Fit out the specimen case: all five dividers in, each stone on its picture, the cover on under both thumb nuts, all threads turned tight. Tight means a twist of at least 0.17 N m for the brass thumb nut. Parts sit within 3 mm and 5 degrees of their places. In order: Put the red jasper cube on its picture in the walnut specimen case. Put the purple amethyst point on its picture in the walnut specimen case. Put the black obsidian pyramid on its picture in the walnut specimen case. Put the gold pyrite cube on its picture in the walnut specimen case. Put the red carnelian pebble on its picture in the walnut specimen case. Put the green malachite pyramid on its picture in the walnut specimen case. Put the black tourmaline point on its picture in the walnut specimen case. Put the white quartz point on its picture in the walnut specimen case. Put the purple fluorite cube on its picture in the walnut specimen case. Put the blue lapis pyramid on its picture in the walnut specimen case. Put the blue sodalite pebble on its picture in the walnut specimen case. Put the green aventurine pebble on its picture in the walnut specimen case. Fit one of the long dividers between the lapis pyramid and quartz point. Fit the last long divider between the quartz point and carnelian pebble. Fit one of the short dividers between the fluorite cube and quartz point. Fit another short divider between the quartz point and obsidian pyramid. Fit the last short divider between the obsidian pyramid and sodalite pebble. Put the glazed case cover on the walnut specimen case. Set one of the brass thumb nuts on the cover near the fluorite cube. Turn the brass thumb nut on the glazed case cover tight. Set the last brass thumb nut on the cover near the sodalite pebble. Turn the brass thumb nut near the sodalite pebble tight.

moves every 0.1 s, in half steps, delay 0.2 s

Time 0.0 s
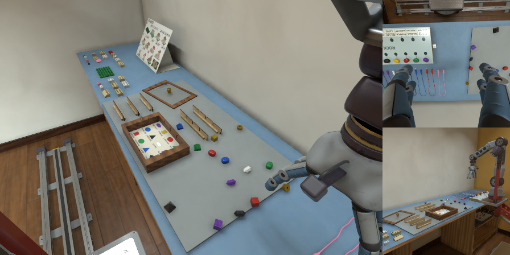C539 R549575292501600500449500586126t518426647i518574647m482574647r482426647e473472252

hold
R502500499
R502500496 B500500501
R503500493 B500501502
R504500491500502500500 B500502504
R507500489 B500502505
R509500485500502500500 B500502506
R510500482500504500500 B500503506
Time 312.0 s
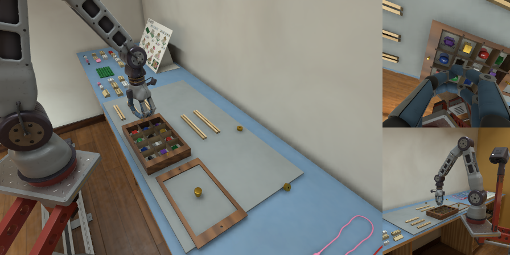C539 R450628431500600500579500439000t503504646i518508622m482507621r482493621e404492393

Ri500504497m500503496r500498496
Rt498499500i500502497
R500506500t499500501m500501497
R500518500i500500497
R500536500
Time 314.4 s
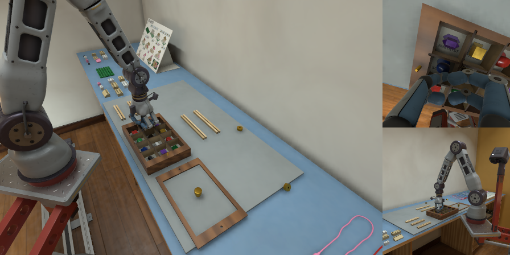C539 R450646431500600500579500439000t500500646i518511608m482511608r482489608e417499403

hold
Rt500500501
hold
Rt501500501
Rt501500500
hold
R500502500
hold
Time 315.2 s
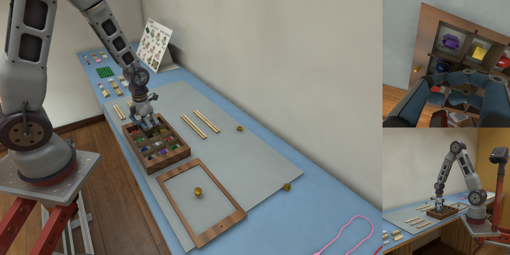C539 R450646431500600500579500439000t500500647i518511608m482511608r482489608e417499403

hold
Rt500499500
hold
R501502502
hold
Rt499499500
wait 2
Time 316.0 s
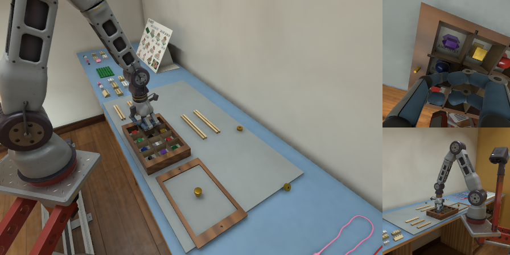C539 R450647431500600500579500439000t500500646i518511608m482511608r482489608e417500404

Rt500501500
Rt500500501
R500498500t501500500
R500494500
R499486498
R499480498
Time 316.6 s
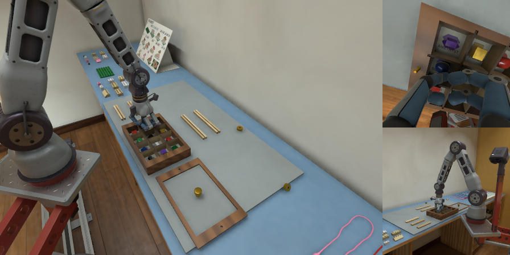C539 R450646431500600500579500439000t500500647i518511608m482511608r482489608e417499403

R500478500
R500480500
R500488500
hold
hold
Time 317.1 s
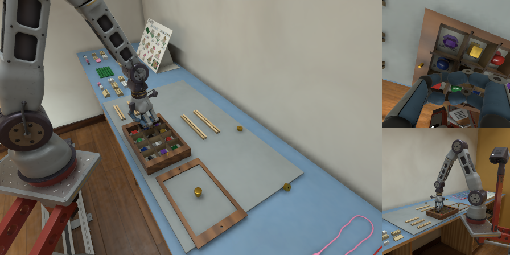C539 R450641431500600500579500439000t500500647i518511608m482511608r482489608e413497400

hold
hold
R500486500
R500470500
R500454500
R501448502
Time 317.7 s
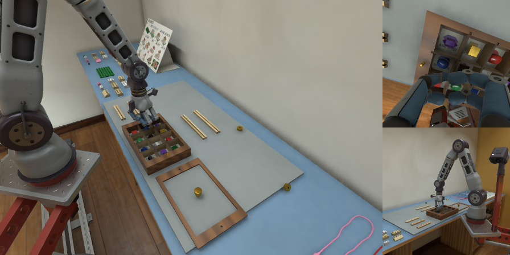C539 R450638431500600500579500439000t500500647i518511608m482511608r482489608e411496398

R500448500
R500456500
R500474500
R500492500
R500500500
